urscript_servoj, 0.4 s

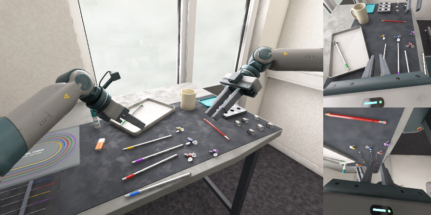R joints 51 74 -59 116 -61 55 -49, 499 -252 126, 8 78 -62, -97 20 12, 26. L joints 61 23 -60 89 -97 69 -31, 662 -47 84, 6 -66 -75, -100 -9 0, 18. Torso joints 690. Camera 197 164 409, 74 -49 -46, -57 -82 -3
servoj([0.8939, 1.2842, -1.0265, 2.0322, -1.0594, 0.9556, -0.8591]) # right
rq_move(203) # right
servoj([1.0693, 0.3986, -1.0456, 1.5585, -1.6964, 1.2080, -0.5332]) # left
rq_move(220) # left
set_torso([0.690])

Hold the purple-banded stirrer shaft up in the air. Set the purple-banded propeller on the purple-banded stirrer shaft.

servoj([0.8755, 1.3531, -1.1167, 2.2926, -1.5247, 0.8994, -0.5068]) # right
servoj([1.0332, 0.4793, -1.0706, 1.7493, -1.6044, 1.3019, -0.6432]) # left
